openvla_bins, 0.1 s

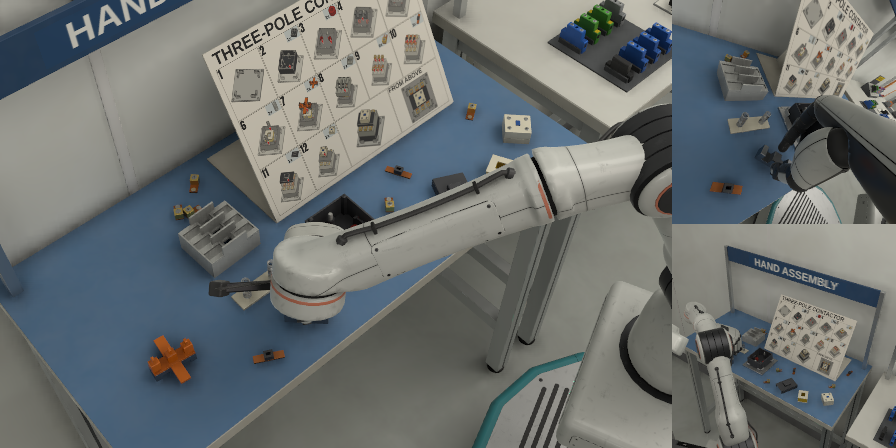R -43 112 1268, 0 61 79, 6 -79 61, 10, tips 21 44 177, 22 88 178, 9 62 106, -14 57 94, -30 56 84. Base. Camera 1115, 0 -62 -79

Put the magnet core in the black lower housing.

128 130 131 128 128 128 19 128 128 128 128 128 128 128 128 128 128 128 128 128 128 128 128 128 128
